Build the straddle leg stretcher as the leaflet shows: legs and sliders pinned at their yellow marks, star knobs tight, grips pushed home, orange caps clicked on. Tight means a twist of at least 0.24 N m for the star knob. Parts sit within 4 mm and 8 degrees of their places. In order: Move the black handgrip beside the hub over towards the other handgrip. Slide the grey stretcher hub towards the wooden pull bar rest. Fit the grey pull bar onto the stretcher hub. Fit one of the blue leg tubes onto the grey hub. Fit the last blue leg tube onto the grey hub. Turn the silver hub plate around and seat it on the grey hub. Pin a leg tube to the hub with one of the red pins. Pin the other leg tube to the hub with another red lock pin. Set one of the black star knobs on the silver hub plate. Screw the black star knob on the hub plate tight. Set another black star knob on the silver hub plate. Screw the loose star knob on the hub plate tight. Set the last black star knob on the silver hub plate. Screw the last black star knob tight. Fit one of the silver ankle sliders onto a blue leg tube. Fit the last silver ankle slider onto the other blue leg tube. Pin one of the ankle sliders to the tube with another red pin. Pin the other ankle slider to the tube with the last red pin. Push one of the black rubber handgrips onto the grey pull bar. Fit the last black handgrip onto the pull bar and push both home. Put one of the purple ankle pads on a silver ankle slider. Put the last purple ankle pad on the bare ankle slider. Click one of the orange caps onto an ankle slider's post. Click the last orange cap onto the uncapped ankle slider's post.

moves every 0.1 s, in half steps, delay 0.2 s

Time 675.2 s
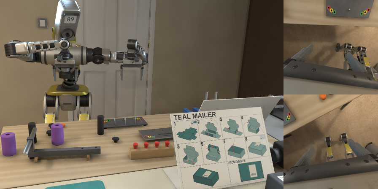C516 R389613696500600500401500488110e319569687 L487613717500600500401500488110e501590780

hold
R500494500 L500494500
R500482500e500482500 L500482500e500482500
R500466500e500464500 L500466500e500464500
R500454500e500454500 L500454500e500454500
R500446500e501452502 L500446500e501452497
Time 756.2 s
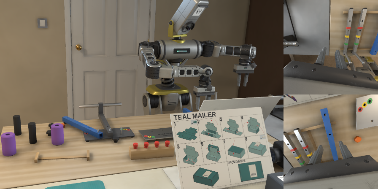C516 R589639664500600500406500466052e517584657 L656615710501600500401501489030e684572775

R504518500
R510534502500502500500
R512546503
R508558503
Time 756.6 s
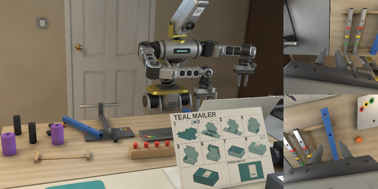C516 R590642664500600500406500467052e518586658 L656615710501600500401501489030e684572775

R504560500
R501560502
R500554500
R499540498
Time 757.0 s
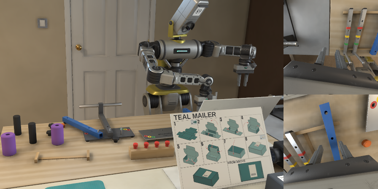C516 R591654664500600500406500467052e520591659 L656615710501600500401501489030e684572775

R500524500
R500510500
hold
hold
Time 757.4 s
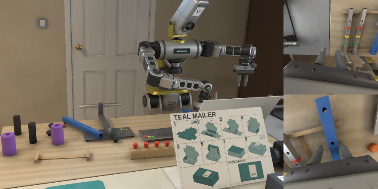C516 R591661664500600500406500467052e520595661 L656615710501600500401501489030e684572775

R500500500502500499460
R500500500502500499460
R500500500500500500460
R500500500500500500473
hold
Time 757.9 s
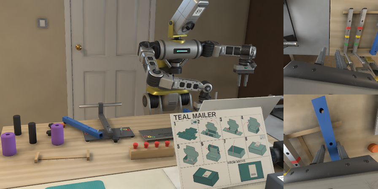C516 R591661664500600501406501467027e520596661 L656615710501600500401501489030e684572775

hold
R500500500
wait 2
R500490500
R500476500
R497454497500502500500e495472489
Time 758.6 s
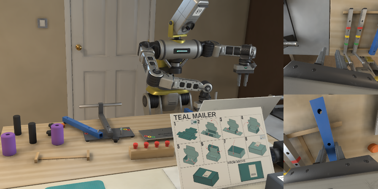C516 R591661664500600500406500467026e520596661 L656615710501600500401501489030e684572775

R485438496501504502500
R450444488501508502500
R416460479500512500500
R397472472502514499500
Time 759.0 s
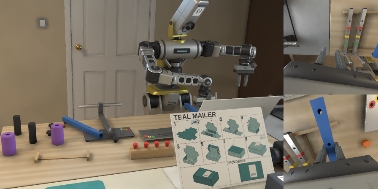C516 R587650663500600500405500470026e515590658 L657615710500600500401500489030e684572775

R395478471503514501500
R395482473501514502500e399480509
R395486473501516502500e400478517
R395486471501516502500e402478525
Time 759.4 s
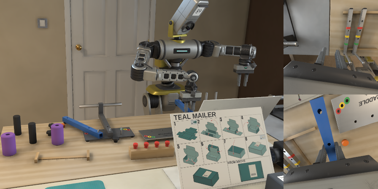C516 R564645657501600500402500480026e492586658 L656615710500600500401500489030e684572775

R393486472501514502500e403476533
R395488471501514502500
R395488471502516499500
R393490472502516499500
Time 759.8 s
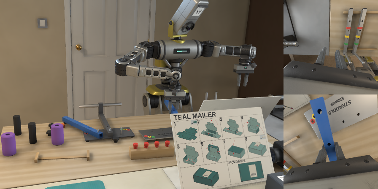C516 R541642650500600500400500492026e471581665 L656615710500600500401500489030e684572775

R393490472501516502500
R395492471501514502500
R395494471501514502500
R393496472500516500500
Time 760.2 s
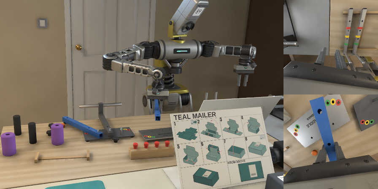C516 R518640644500600500400500503026e454577677 L656615710500600500401500489030e684572775

R395496471500516500500
R395498471501516502500
R397504472501514502500
R412518476500512500500
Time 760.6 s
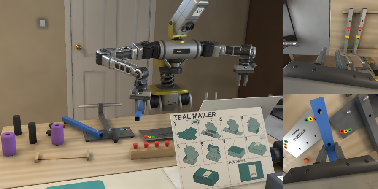C516 R495640637500600500401500515026e445573688 L656615710500600500401500489030e684572775

R433530484500510500500
R464532492
R489526496
R502514499
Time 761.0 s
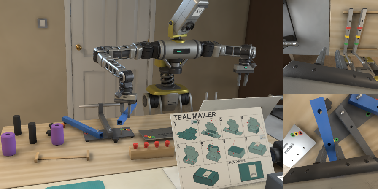C516 R481645633500600500402500521026e442572692 L656615710501600500401501489030e684572775

hold
hold
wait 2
R501498506502502499500
R502498514
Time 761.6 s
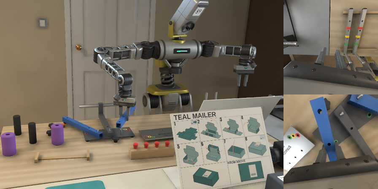C516 R481647633500600500402500521026e442573691 L656615710501600500401501489030e684572775

R506500528
R509502538502500499500
R509508540
R509514533
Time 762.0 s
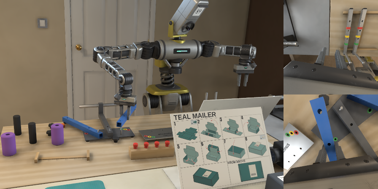C516 R482648639500600500403500522026e441572694 L656615710501600500401501489030e684572775

R505514520
R502514508
R498512501
R497510499
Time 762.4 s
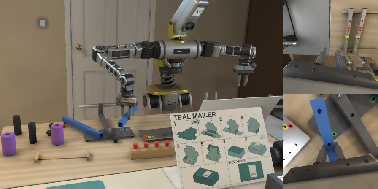C516 R483650643500600500403500522026e440571696 L656615710501600500401501489030e684572775

R502508499
R504508500
R501508502
R496508502
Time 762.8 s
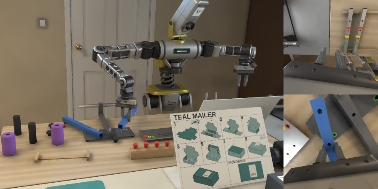C516 R483653643500600501403500522026e440572695 L656615710501600500401501489030e684572775

R498508501
R504508498
R500508500
R494508501
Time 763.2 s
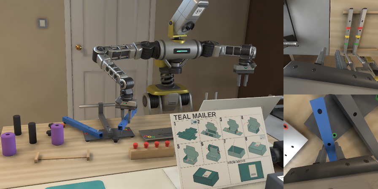C516 R483655643500600500403500522026e441572694 L656615710501600500401501489030e684572775

R500506500
R506504499
R503502501
R495502504
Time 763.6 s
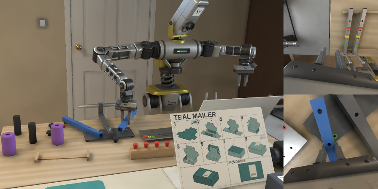C516 R483657643500600500403500522026e441573694 L656615710501600500401501489030e684572775

R499502503
R507502501
R503502501
R495502504502500499500
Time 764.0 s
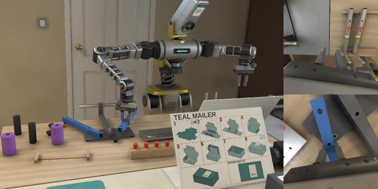C516 R483658643500600500403500523026e441573694 L656615710501600500401501489030e684572775

R495506502
R500510500
R502508499
hold
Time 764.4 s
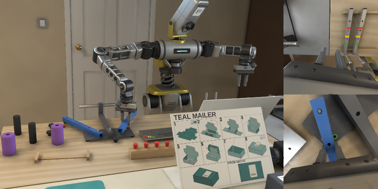C516 R482659643501600500402501522026e441573694 L656615710501600500401501489030e684572775

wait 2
R500498500502500499500
R500502500504500500500
R498510501
R498514501
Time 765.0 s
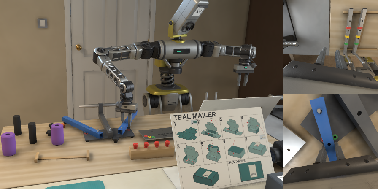C516 R483660643501600502403500522026e442574693 L656615710501600500401501489030e684572775

R500512500502502499500
R504506498
R500502500
R496502500
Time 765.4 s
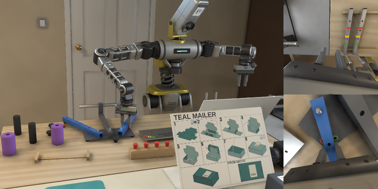C516 R483662643501600502403500523026e442575692 L656615710501600500401501489030e684572775

R497502499
R503502497
R502502499502500499500
R498504501
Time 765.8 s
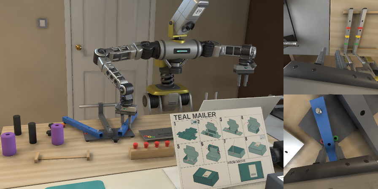C516 R483663643501600502403500523026e442575692 L656615710501600500401500489030e684572775

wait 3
R498502501500498500500
R496502502
hold
hold
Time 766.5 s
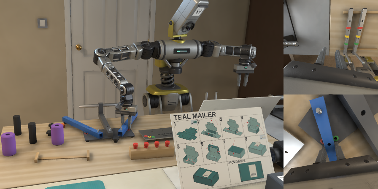C516 R483663643501600502403500523026e442575692 L656615710501600500401500489030e684572775

hold
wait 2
R498504501500500500518
hold
hold
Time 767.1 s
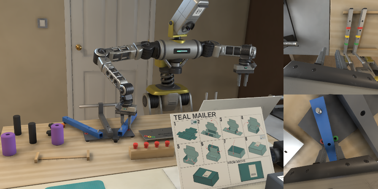C516 R482663643501600502402500522030e442575692 L657615710501600500401500489030e684572775

hold
R500498500
R500490500
R502472499
R502452499
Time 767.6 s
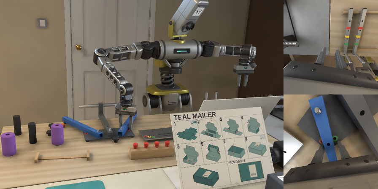C516 R482663643500600502402500522044e442575692 L656615710501600500401501489030e684572775

R500442500
R500440500
R500450500
R500466500
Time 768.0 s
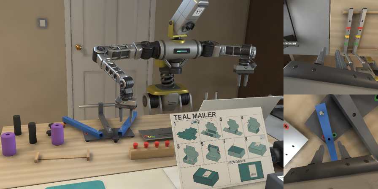C516 R482651643501600501402500522044e440571696 L656615710501600500401501489030e684572775

R500482500
hold
hold
hold
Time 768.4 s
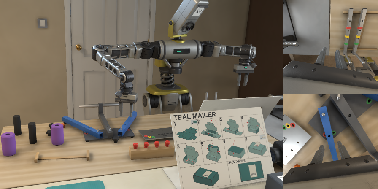C516 R482646643501600502402500522044e439570697 L656615710501600500401501489030e684572775

R512500492501494497500 L487504491
R525500482501488493510 L470510477499498503500
R545500464502478486500 L443518458498496505500
R565502450503468479540e529516447 L421524444497496508500
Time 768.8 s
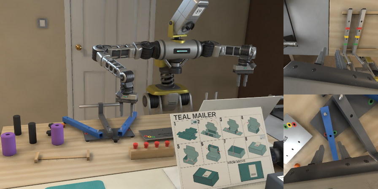C516 R485646641503600502402503518048e440571695 L653616708500600500401500488030e685573772

R581502441502460475500 L408528432498494510500
R585498435500458471510 L403530428498494510513
R581500441498460472500 L401530427496494511500
R573500447497464475500 L401530427496494511523
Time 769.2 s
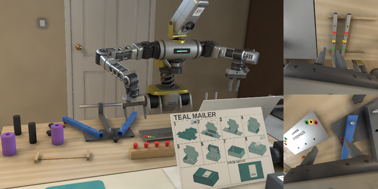C516 R501646629520598507403520491093e449576682 L635622694494600498401493484034e682580751

R553500462496474482500 L401530429496494511500e451524408
R533500476497484488500 L401530429496494511515
R515500489 L401528429495494509500
L401530427498494510515
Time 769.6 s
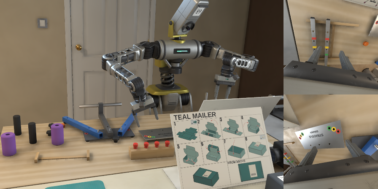C516 R513646621532594511410534471093e457580674 L613628678486599496403486480072e671586730

L401530427498494510500
L401530429496494511506
L402530426496494511500
L402530426496496511500e414510447
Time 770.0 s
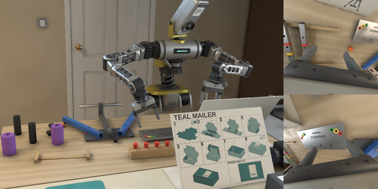C516 R514646621532594511411534470093e458580674 L592635662480598494405479476093e655591714

L402530426496496511500
L404528425496494511500
L406528429498494510500
L415524433497494508500
